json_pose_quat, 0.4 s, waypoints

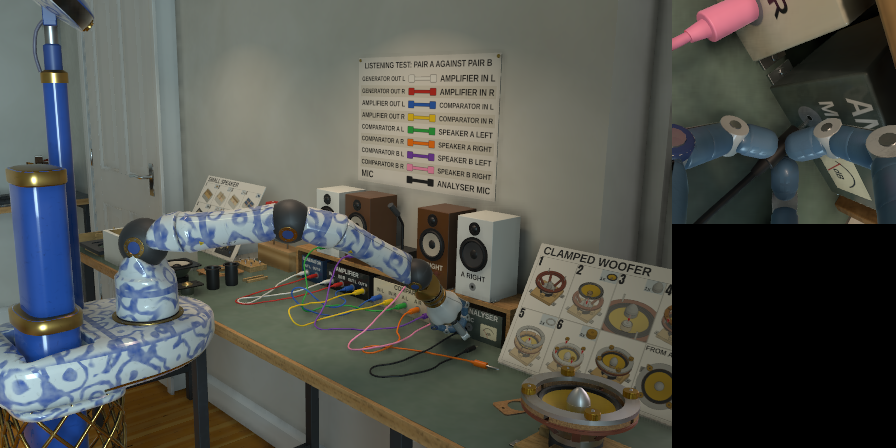R 727 -372 29, 71 2 -71, 38 -85 35, 9, tips 0 -13 132, 8 5 132, -12 8 133. Base. Camera -592 -1452 642, 63 75 -20, 77 -64 0
{"arm": {"position": [0.727, -0.372, 0.029], "rotation": [0.092, 0.888, 0.254, 0.371], "gripper": 0.009, "thumb": [0.000, -0.013, 0.132], "index": [0.008, 0.005, 0.132], "middle": [-0.012, 0.008, 0.133]}, "base": [0.000, 0.000, 0.000]}

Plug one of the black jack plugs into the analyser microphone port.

{"arm": {"position": [0.734, -0.371, 0.028], "rotation": [0.094, 0.886, 0.254, 0.376], "gripper": 0.000, "thumb": [0.000, -0.010, 0.130], "middle": [-0.008, 0.003, 0.130]}}
